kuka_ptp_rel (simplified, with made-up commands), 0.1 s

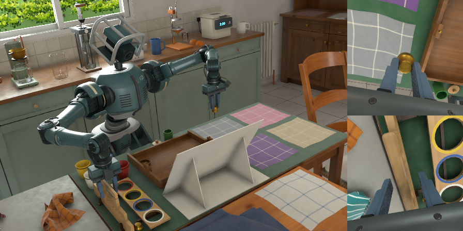R joints 88 65 -83 76 -92 95 -157, 496 -467 115, 0 0 -100, 23 97 0, 44. L joints 116 50 -104 102 -72 93 -144, 450 238 200, 0 0 -100, -24 -97 0, 22. Torso joints 302. Base. Camera 1496 -1046 901, -66 63 -41, 71 69 -9

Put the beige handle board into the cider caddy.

R: PTP_REL {A1 -0.69, A2 0.04, A3 -0.17, A4 0.05, A5 -0.08, A6 -0.85, A7 0.00}
L: GRIP(0.5)
